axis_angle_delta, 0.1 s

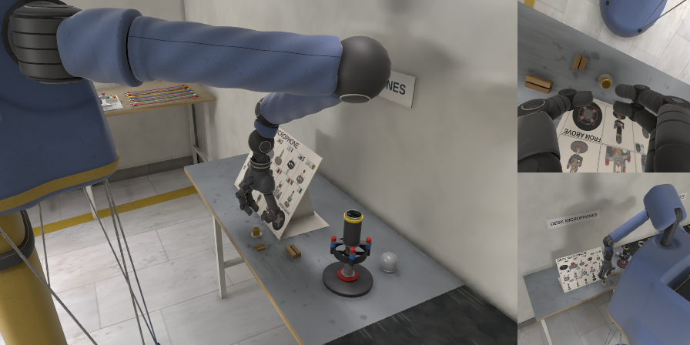R 556 -179 81, -2 7 -100, -17 98 8, 31, tips 0 -28 158, 15 26 160, -15 26 160. Base. Camera -54 -1106 797, 49 74 -45, 82 -56 -3

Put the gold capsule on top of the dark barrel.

position: -0.2 0.6 -2.2; rotation: 0.16 -0.03 0.99 5.0; gripper: 3.1; thumb: 0.0 0.1 0.0; index: 0.0 0.0 0.0; middle: 0.0 0.0 -0.1
base: 0.0 0.0 0.0
